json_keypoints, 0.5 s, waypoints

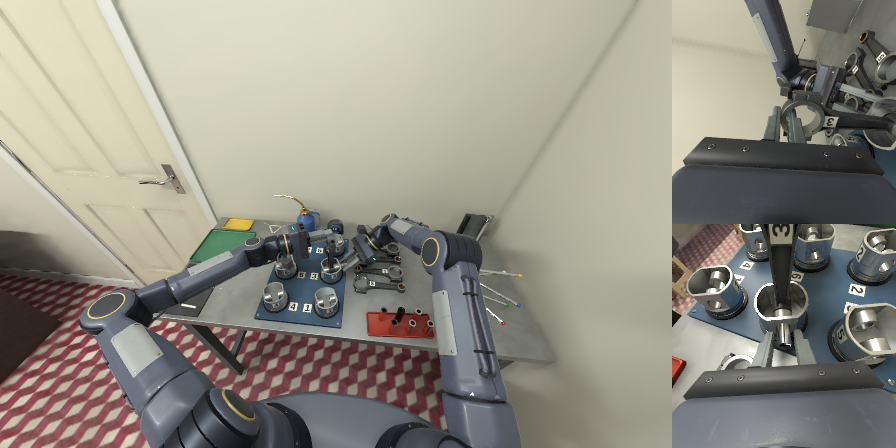R 568 31 34, -33 70 -64, 91 42 0, 28. L 556 87 197, 43 -90 -1, -8 -2 -100, 9. Camera 58 10 699, 74 8 -67, 11 -99 0
{"right": {"points": [607.4, -52.1, 110.5, 546.1, 21.1, 33.9, 589.8, 41.5, 33.7]}, "left": {"points": [504.1, 195.6, 198.2, 554.6, 87.0, 182.3, 556.9, 87.7, 211.0]}}

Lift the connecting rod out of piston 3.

{"right": {"points": [610.2, -58.9, 92.5, 544.1, 24.9, 32.5, 587.8, 45.4, 32.4]}, "left": {"points": [491.8, 190.1, 201.1, 543.1, 81.6, 191.0, 543.1, 81.7, 211.3]}}
